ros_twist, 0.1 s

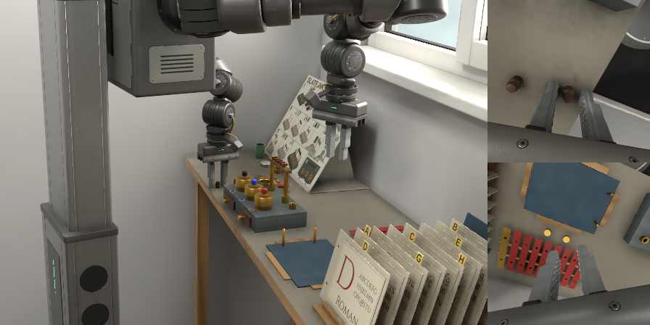R 400 -239 252, 0 0 -100, -37 93 0, 22. L 375 296 16, 0 0 -100, -100 3 0, 26. Base. Camera -502 -1456 701, 46 84 -30, 88 -47 3

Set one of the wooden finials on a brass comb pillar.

right_twist: {linear: {x: 0.000, y: 0.000, z: 0.000}, angular: {x: 0.00, y: 0.00, z: 0.00}}
right_gripper: {position: 0.022}
left_twist: {linear: {x: 0.000, y: 0.000, z: 0.000}, angular: {x: 0.00, y: 0.00, z: 0.00}}
left_gripper: {position: 0.007}
cmd_vel: {linear: {x: 0.000, y: 0.000}, angular: {z: 0.00}}
